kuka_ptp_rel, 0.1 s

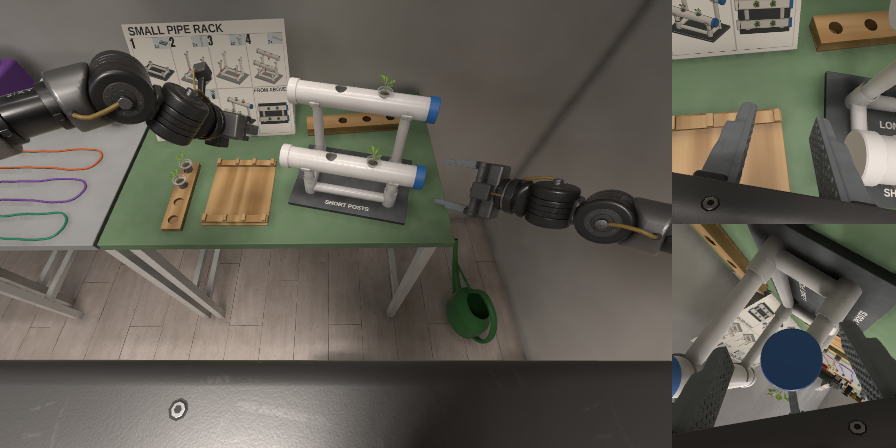R joints 53 63 -87 107 -2 -1 11, 558 -248 127, 60 68 -42, -68 14 -72, 80. L joints 79 42 -87 104 -48 -36 -61, 660 210 195, 67 -21 -71, -29 -96 1, 41. Torso joints 835. Base. Head 0 59. Camera 118 0 666, 52 0 -85, 0 -100 0

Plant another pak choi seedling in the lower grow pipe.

L: PTP_REL {A1 -1.20, A2 1.56, A3 -0.12, A4 0.18, A5 -0.12, A6 -2.22, A7 2.07}
